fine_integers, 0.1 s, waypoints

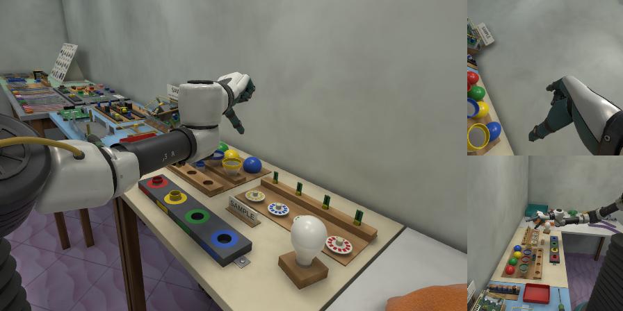R 557 -436 213, 77 -11 -63, 62 35 70, 70, tips 15 -12 123, 16 101 125, 6 44 74, -10 40 66, -22 39 59. Base. Camera -51 -738 372, 82 42 -39, 48 -88 4
55680,-43562,21312,13594,18554,5206,6980,1521,-1230,12296,1563,10128,12515,628,4370,7411,-980,3999,6620,-2157,3904,5926,0,0,0

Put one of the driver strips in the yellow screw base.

54280,-52123,19413,16482,16478,3298,6895,1565,-1170,12267,1559,10541,12321,631,4353,7448,-983,4003,6540,-2070,3919,5933,3,-3,3
